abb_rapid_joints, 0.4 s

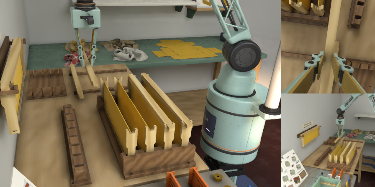R joints 14 26 108 -1 45 71, 705 -175 192, 1 -2 -100, 100 10 0, 24. Torso joints 57. Base. Camera 743 1097 621, -21 -88 -42, -98 21 4
MoveAbsJ [14.2,26.2,108.4,-1.1,44.9,71.0], vmax, fine, tool0;
g_MoveTo 24.0;
Set_torso [57.3];
Set_base [0.0,0.0,0.0];

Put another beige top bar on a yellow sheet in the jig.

MoveAbsJ [6.7,22.7,112.5,0.3,44.7,77.3], vmax, fine, tool0;
g_MoveTo 0.3;
